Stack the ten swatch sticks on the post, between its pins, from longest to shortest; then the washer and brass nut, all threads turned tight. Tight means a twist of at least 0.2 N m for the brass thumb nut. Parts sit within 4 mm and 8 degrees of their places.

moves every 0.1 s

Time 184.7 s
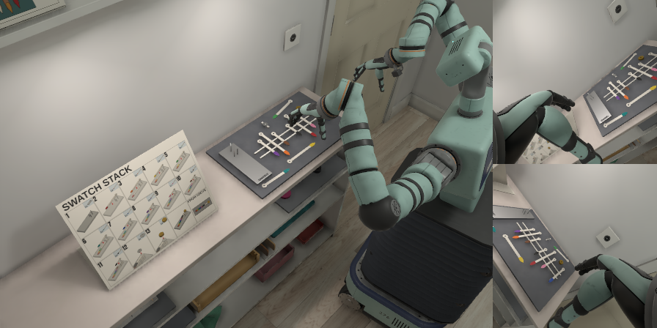C548 R611730548500600500420500561080t513490603i518589604m503590605e672683596 L550714475500600500580500439080t513510603i518411604m503410605e584706398

R502499500 L502498500
Rm500499500
Ri498500500m500484499
Ri496500500m500463488
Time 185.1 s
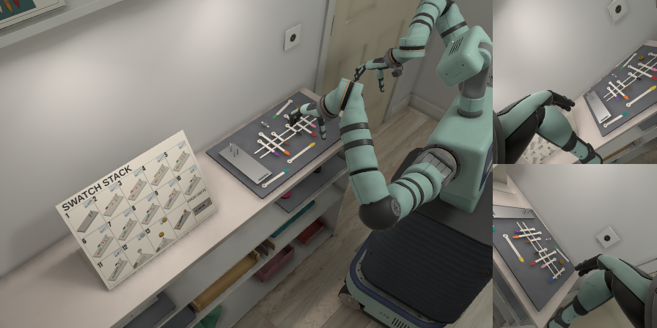C548 R611730548500600500420500561080t513490603i517589604m503581605e672683596 L550714475500600500580500439080t513510603i518411604m503410605e584706398

Ri496500500m501452468
Ri497500500m502463463
Rm502482472
Rm501495487
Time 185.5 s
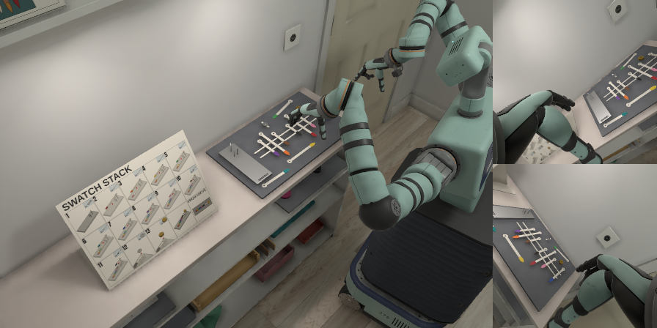C548 R611730548500600500420500561061t513490603i513589604m505537568e672683596 L550714475500600500580500439080t513510603i518411604m503410605e584706398

Rm500498494
Rm500500495
hold
R502500498498499500500
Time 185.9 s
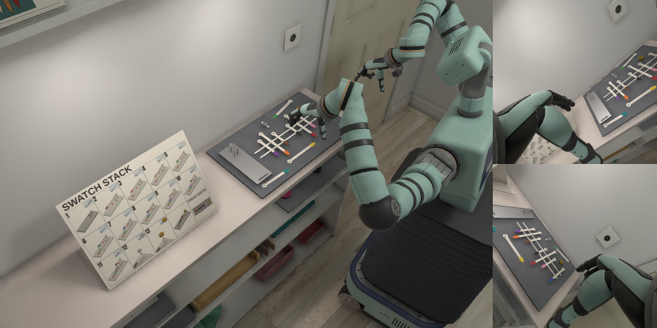C548 R611730548500600500420501560061t513489603i513589604m505537562e672683596 L550714475500600500580500439080t513510603i518411604m503410605e584706398

R503503494494498498500
R505506490490498497500e499507504
R506508486487497496500e500508506
R508507481483496495500e500512509
